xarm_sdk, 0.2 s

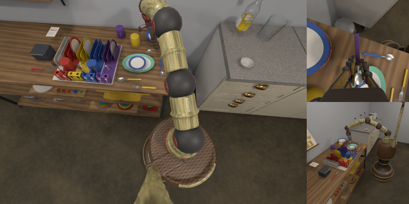R 735 -204 100, -24 -17 -96, -96 21 20, 13. Base. Camera 35 163 834, 36 -18 -92, -44 -90 0
arm.set_servo_cartesian([735.1, -204.0, 100.0, 168.1, -12.1, -99.8])
arm.set_gripper_position(83)
base.move(0.0, 0.0, 0.0)

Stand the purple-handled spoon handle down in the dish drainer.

arm.set_servo_cartesian([716.1, -197.0, 123.4, 161.3, -15.5, -90.7])
arm.set_gripper_position(0)
base.move(0.0, -0.2, 0.0)
